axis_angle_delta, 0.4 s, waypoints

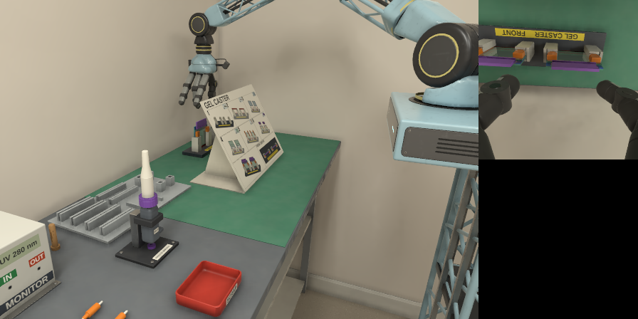R 828 -341 202, -1 0 -100, 5 100 0, 90, tips 0 -57 176, 30 124 157, 0 56 178, -30 124 157. Base. Camera 245 932 468, 30 -89 -34, -94 -33 3

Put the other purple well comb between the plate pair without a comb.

position: -0.5 -4.3 1.9; rotation: 0.36 0.92 -0.14 0.1; gripper: 9.0; thumb: 0.0 -0.1 0.0; index: 0.0 0.0 0.0; middle: 0.0 -0.1 0.0; ring: 0.0 0.0 0.0
base: 0.0 0.0 0.0
